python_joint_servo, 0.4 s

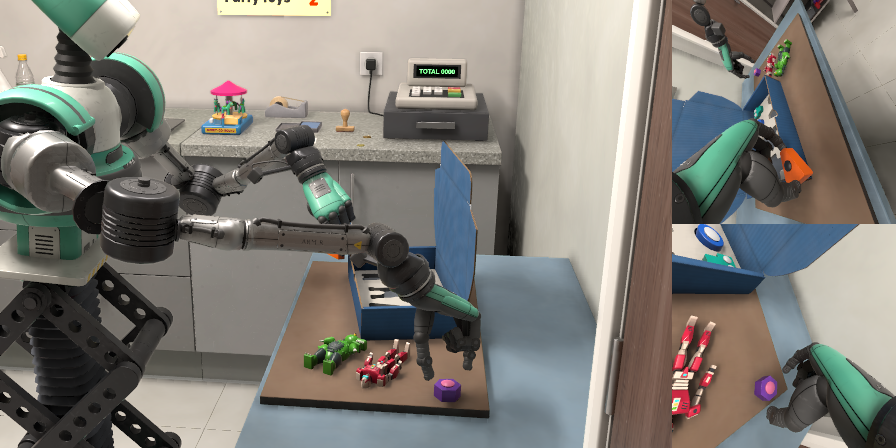R joints 86 46 -91 65 82 -44 -15, 671 -312 66, 9 -23 -97, 85 52 -5, 36, tips 15 12 124, 15 81 125, 7 44 74, -10 40 66, -22 40 59. L joints 29 30 -24 119 43 -85 -37, 483 122 96, 32 21 -92, -35 93 9, 31, tips 16 -14 124, 16 -76 125, 6 -45 63, -10 -42 56, -22 -42 51. Torso joints 276. Camera 561 -1397 654, -5 95 -32, 100 5 0
right.servo_j([1.495, 0.804, -1.581, 1.130, 1.424, -0.767, -0.259])
right.gripper.move(0.036)
right.move_thumb(0.015, 0.012, 0.124)
right.move_index(0.015, 0.081, 0.125)
right.move_middle(0.007, 0.044, 0.074)
right.move_ring(-0.010, 0.040, 0.066)
right.move_little(-0.022, 0.040, 0.059)
left.servo_j([0.510, 0.518, -0.421, 2.071, 0.757, -1.487, -0.650])
left.gripper.move(0.031)
left.move_thumb(0.016, -0.014, 0.124)
left.move_index(0.016, -0.076, 0.125)
left.move_middle(0.006, -0.045, 0.063)
left.move_ring(-0.010, -0.042, 0.056)
left.move_little(-0.022, -0.042, 0.051)
torso.move(0.276)

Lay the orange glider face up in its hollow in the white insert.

right.servo_j([1.495, 0.805, -1.582, 1.132, 1.424, -0.767, -0.258])
right.move_index(0.015, 0.082, 0.125)
right.move_little(-0.021, 0.040, 0.059)
left.servo_j([0.710, 0.276, -0.615, 1.930, 0.330, -1.648, -0.172])
left.gripper.move(0.016)
left.move_thumb(0.017, -0.041, 0.119)
left.move_index(0.018, -0.050, 0.119)
left.move_middle(0.006, -0.045, 0.062)
left.move_ring(-0.010, -0.043, 0.056)
left.move_little(-0.021, -0.042, 0.051)
